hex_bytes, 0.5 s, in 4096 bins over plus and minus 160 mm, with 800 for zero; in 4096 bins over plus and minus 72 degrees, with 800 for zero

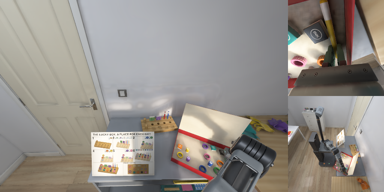R 621 784 348, 0 100 0, 90 0 -44, 10. Base. Camera 808, 0 53 85, 100 0 0

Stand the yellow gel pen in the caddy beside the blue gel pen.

7E37C350C7F57F1730EC1800800800
